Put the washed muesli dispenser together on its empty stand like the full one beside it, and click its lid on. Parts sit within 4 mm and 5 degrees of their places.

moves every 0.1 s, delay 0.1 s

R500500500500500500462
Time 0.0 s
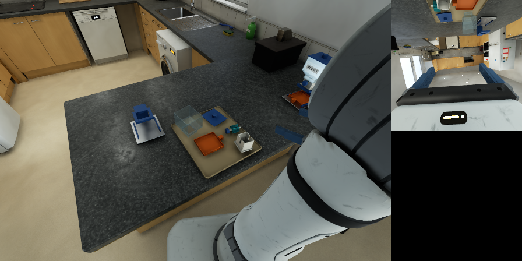C548 R567588343442527576420499439110e532515272

R496505504499499498500
R491513509499497495500
R486521514497493488500
R484526515494488478500
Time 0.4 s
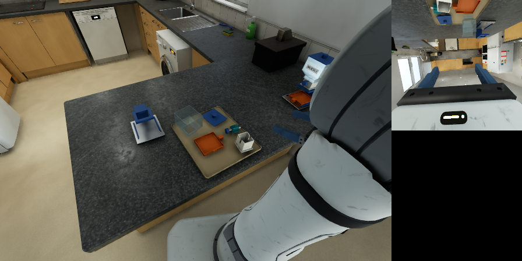C548 R565591345441531574422502437085e533515272

R484527515492484471500
R485526513491483469500
R487526512491483469500
R489525511491483468500
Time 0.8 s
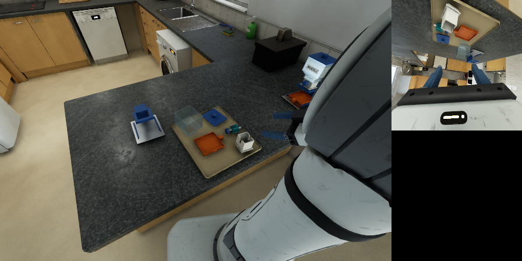C548 R559602351444562556443521420072e530515271

R490525511491483468500
R491524512491483469500
R492523512491483469500
R492522512491483469500
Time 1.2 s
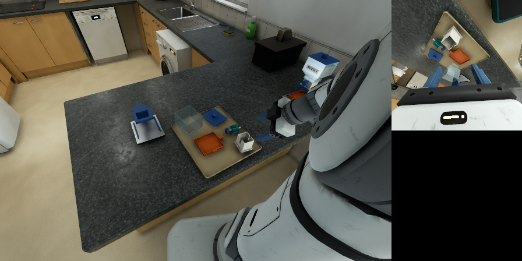C548 R554613356467588534477528407072e529515268

R493521511492484470500
R494521511492484471500
R496519511493485472500
R496518512493485473500
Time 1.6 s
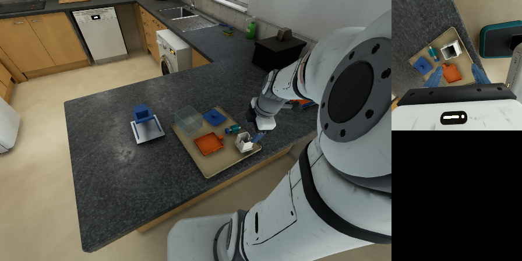C548 R552621361501598519510519402072e532515271

R496521514493486475500
R494526517493487477500
R495528516496491484500
R498525512498496492500
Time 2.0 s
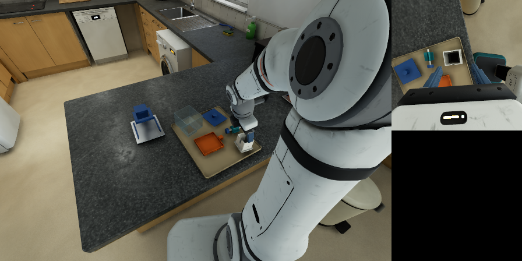C548 R549631367531594512532502405072e533516285

R502517505
hold
hold
hold
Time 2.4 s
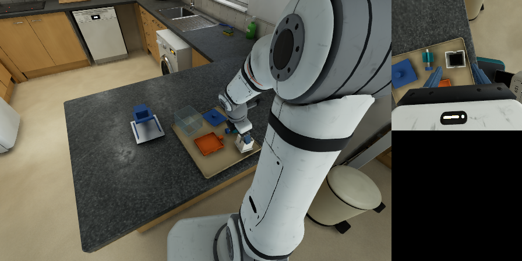C548 R549637369535593512534500406072e532517295

R500500500
hold
hold
hold
R504507502500499500500
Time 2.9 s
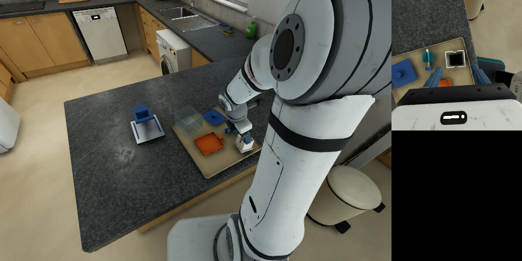C548 R549637369535593512534500406072e532517295

R509515505
R512523507
R513526508
R511525506
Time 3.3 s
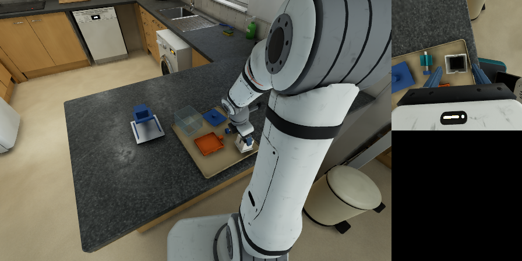C548 R553644371534593512535500406072e532519301

R509522504
R506517502
R504513501
R502507501
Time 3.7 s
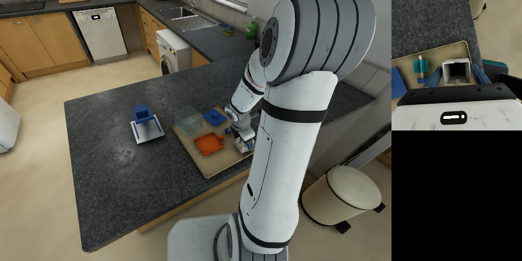C548 R556652373534593512535500406072e534522310

hold
hold
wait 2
R500500500500500500495
hold
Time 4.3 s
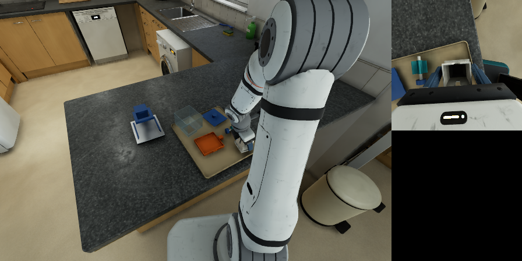C548 R557653373534593512535500406072e534523312

hold
R500499500500500500495
hold
R500500500500500500495
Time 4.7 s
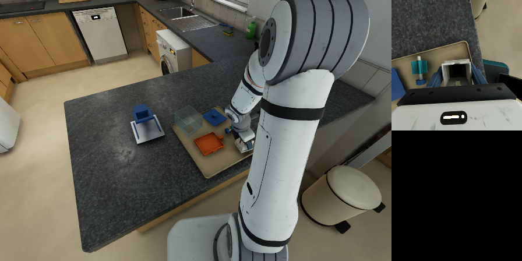C548 R557653373534593512535500406062e534523312

hold
R501500500500500500495
hold
hold
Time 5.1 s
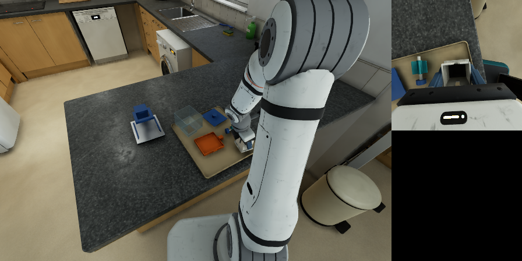C548 R557653373534593512535500406056e534523312

hold
R499500500500500500495
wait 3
R500489500
R500478500
R498464500501498500500
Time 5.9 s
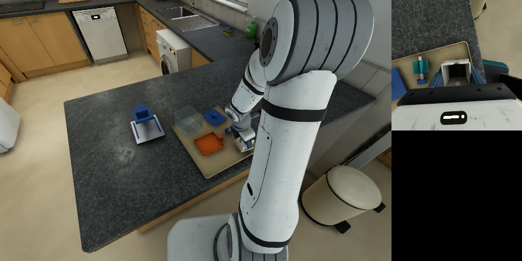C548 R557651373534593512535500406055e534522310

R494456501500496500500
R484451504500492500500
R475454507500489500500
R467463509500485500500
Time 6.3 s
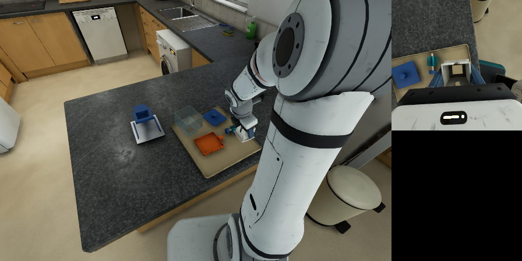C548 R552633375533593516542500409055e533518297

R462473511500482500500
R459481512500481500500
R459485513500481500500
R458488512500481500500
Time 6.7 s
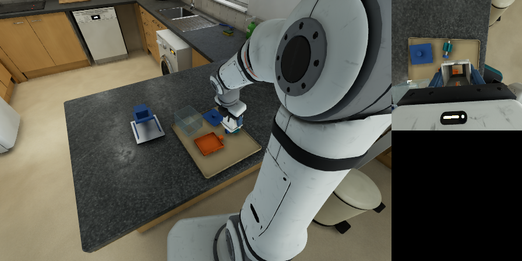C548 R537622379529593524563500422055e531516288

R458490512500480500500
R457492511500480501500
R457493512500481501500
R457494512500481500500
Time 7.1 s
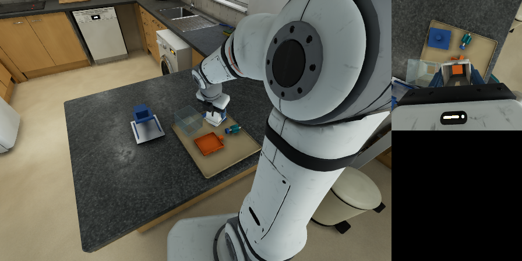C548 R519618384521593530582500443055e529516289

R456495512500481500500
R456496512500481501500
R456496512500481501500
R456497512500480500500
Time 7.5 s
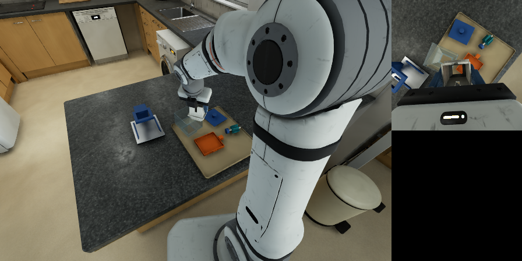C548 R501616389512593535594500467055e525517292

R456498511500480500500
R456499510500481501500
R456499511500481501500
R456499511500481501500
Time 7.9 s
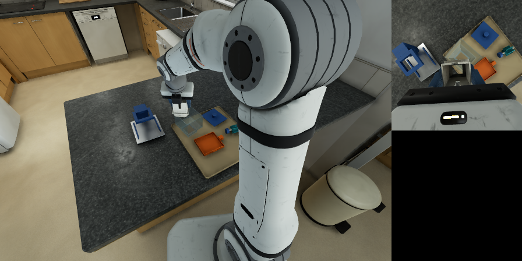C548 R483616394502593537600500494055e520519297

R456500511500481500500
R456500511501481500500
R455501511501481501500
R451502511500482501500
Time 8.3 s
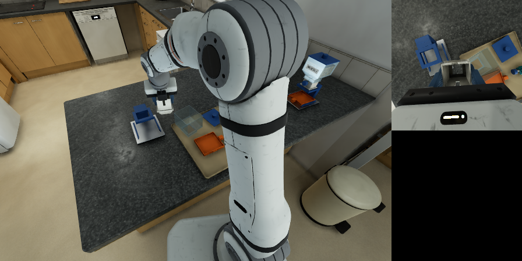C548 R465616399493593536598499521055e514522304

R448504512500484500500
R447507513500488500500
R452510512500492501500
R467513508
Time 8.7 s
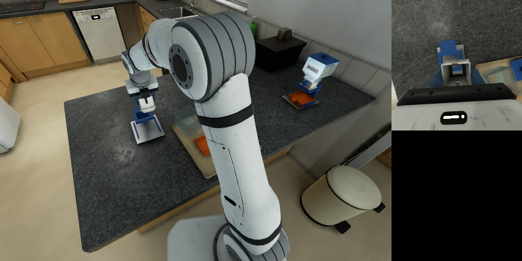C548 R444618404486593534591500541055e504528312

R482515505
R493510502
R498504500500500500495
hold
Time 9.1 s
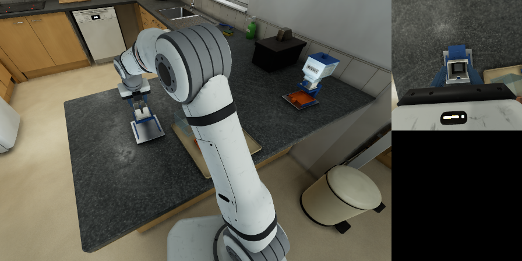C548 R436623406484593533591500542051e498533317

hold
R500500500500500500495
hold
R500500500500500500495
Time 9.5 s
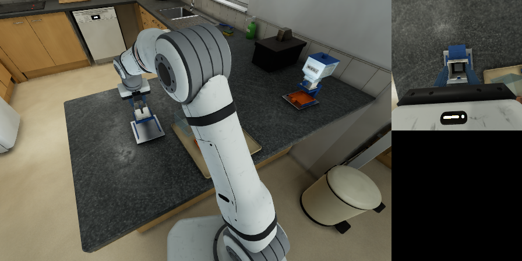C548 R436623406484593533591500542041e498533318

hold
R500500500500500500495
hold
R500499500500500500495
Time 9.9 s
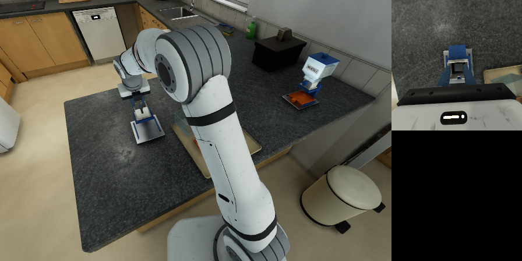C548 R436623406484593533591500542031e498533318

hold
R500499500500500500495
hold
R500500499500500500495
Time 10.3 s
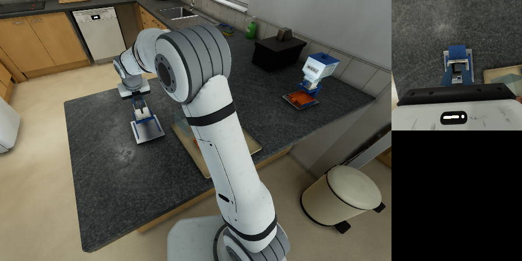C548 R436623406484593533591500542021e498533318

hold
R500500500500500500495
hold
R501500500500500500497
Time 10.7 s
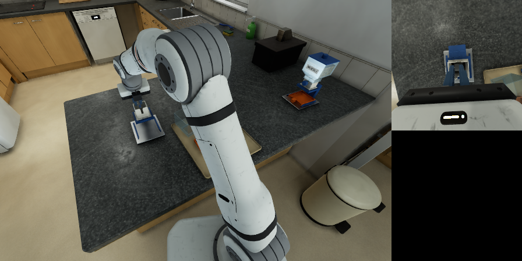C548 R436623406484593533591500542011e498533318

hold
R500500500500500500540
R500500500500500500540
R500500500500500500540
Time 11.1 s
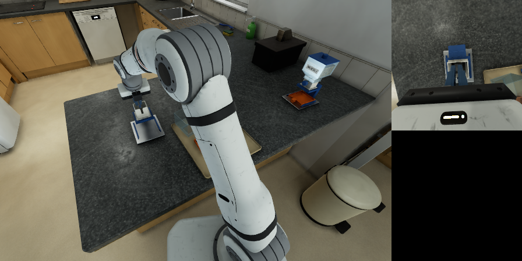C548 R436623406484593533591500542008e498533318

R500499500500500500540
R500499500500500500540
R500500500500500500540
R500500499500500500533
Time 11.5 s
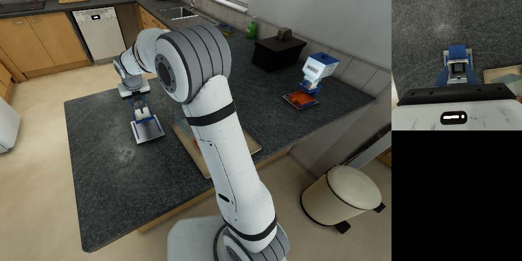C548 R436623406484593533591500542044e498533318

hold
hold
hold
R500500500
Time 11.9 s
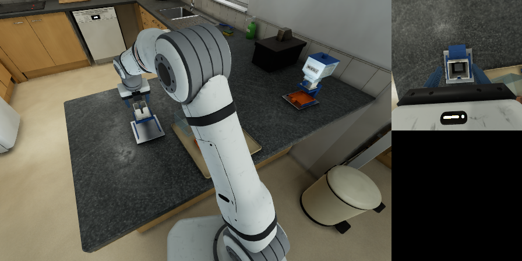C548 R436623406484593533591500542072e498533318

R501507501
R501516502
R501522503
R501523503
R501519502501500500500
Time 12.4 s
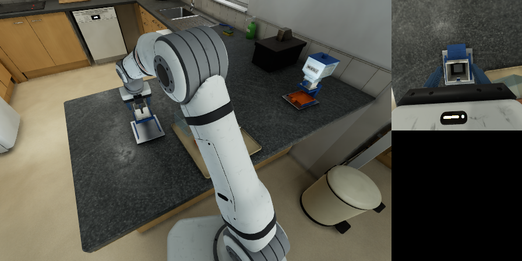C548 R437628406484593533591500543072e497534319

R501515501
R500509500
hold
hold
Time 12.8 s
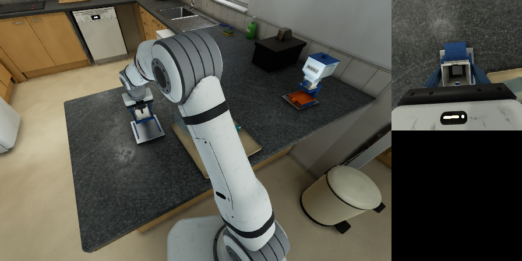C548 R437635407484593534591500543072e495536321

hold
hold
R500499500500500499495
hold
R500500500500500500500
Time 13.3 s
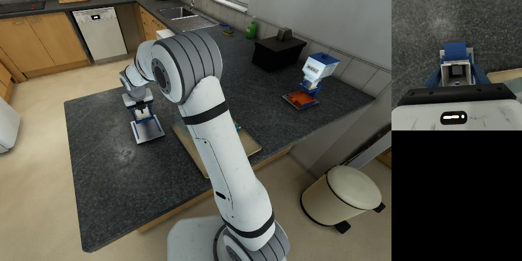C548 R437635407485593534591499542072e495536321

R500500500500500500495
hold
R500500500500500500495
hold
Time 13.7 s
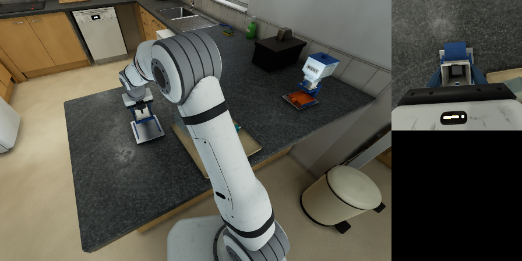C548 R437635407485593534591499542064e495536321

R501500500500500500495
hold
R500499500500500500495
hold
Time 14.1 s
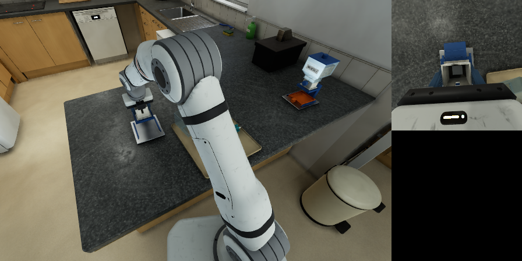C548 R437635407485593534591499542056e495536321

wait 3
R500497500
R500494500
R500492500
R500493500
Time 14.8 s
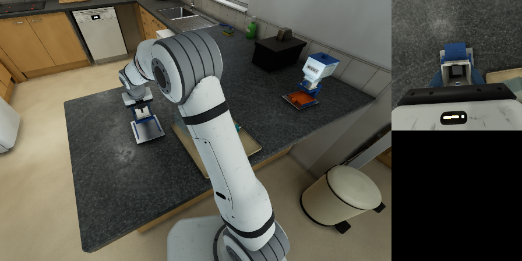C548 R437634407485593534591499542055e495536321

R500497500
R500501499
R501505499
R500506500
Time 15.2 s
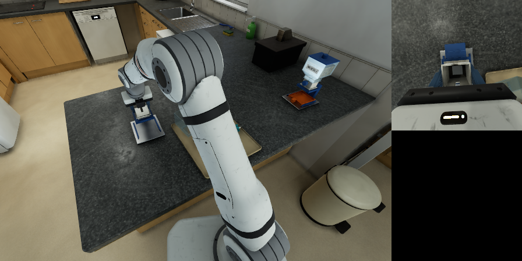C548 R437633407485593534591499542055e496535321

R500505500
R500504500
hold
hold
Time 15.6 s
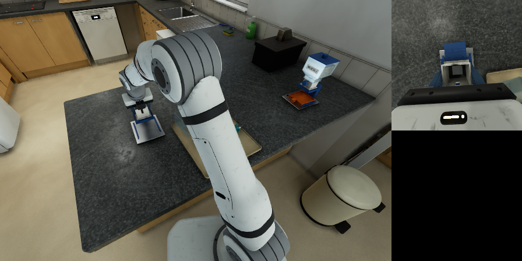C548 R437635407485593534591499542055e495536321

hold
hold
hold
R500500500500500500516
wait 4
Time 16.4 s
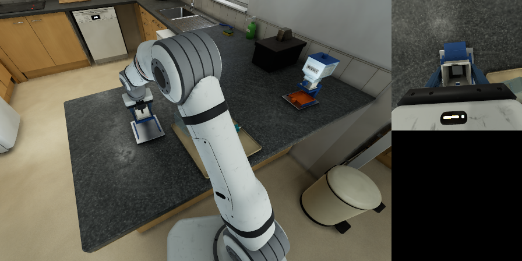C548 R437635407485593534591499542071e495536322

hold
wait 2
R502490497
R504479493
R506466487
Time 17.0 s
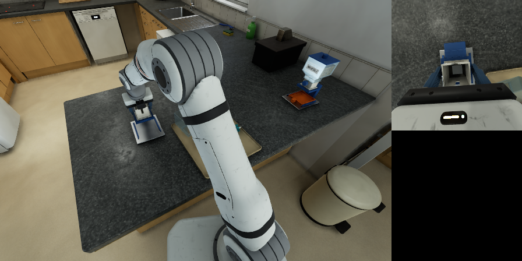C548 R437633406485593534591499542071e496536321

R510461484500501500471
R523463485500504500500
R538471488499507500500
R550484492499515500500
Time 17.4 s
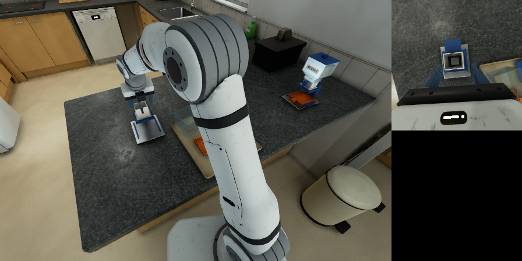C548 R444618401486593535592499539064e502528313

R556494496499522500500
R559502498498528499500
R560505499498531499500
R559508499498533500500
